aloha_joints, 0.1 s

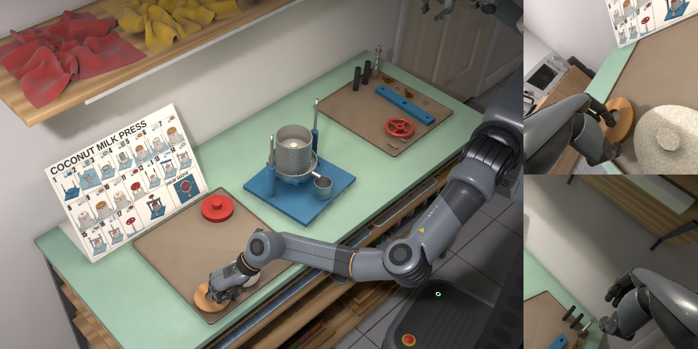R joints -12 61 33 137 57 -73 26, 489 -404 1162, 34 1 -94, 94 0 34, 27, tips 17 25 123, 25 68 124, 6 68 125, -13 40 66. L joints 5 62 -21 76 28 -50 62, 518 636 801, -5 7 -100, -70 -71 -2, 12, tips 16 -26 123, 25 -66 124, 6 -44 69, -13 -40 60. Torso joints 684. Base. Camera -144 1377 2236, 42 -57 -70, -81 -59 0
[0.079, 1.090, -0.358, 1.330, 0.481, -0.868, 1.074, 0.13, 0.016, -0.026, 0.123, 0.025, -0.066, 0.124, 0.006, -0.044, 0.069, -0.013, -0.040, 0.060, -0.204, 1.058, 0.582, 2.395, 0.999, -1.271, 0.460, 0.28, 0.017, 0.025, 0.123, 0.025, 0.068, 0.124, 0.006, 0.068, 0.125, -0.013, 0.040, 0.066, 0.684, 0.000, 0.000, 0.000]

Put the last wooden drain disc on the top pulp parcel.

[0.072, 1.101, -0.350, 1.348, 0.489, -0.880, 1.073, 0.00, 0.018, -0.035, 0.121, 0.024, -0.058, 0.122, 0.006, -0.044, 0.066, -0.013, -0.041, 0.058, -0.204, 1.058, 0.583, 2.395, 0.999, -1.271, 0.460, 0.28, 0.017, 0.025, 0.123, 0.025, 0.069, 0.124, 0.006, 0.069, 0.125, -0.013, 0.040, 0.066, 0.684, 0.000, 0.000, 0.000]
